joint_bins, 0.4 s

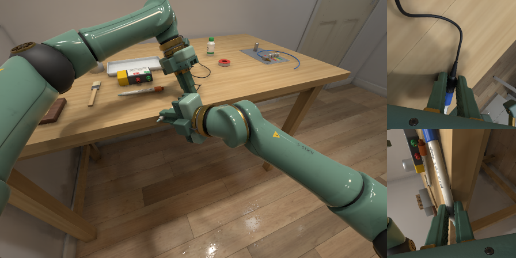R joints 97 -1 -74 89 -127 41 -97, 563 261 8, 14 93 -34, -2 -35 -94, 11. L joints 124 43 -85 66 151 -112 55, 695 258 19, -3 -43 -90, -13 -89 43, 15. Torso joints 45. Camera 297 39 273, 65 34 -68, 46 -89 0

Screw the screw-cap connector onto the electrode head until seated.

128 128 128 127 128 128 128 0 133 125 123 132 121 126 135 58 128
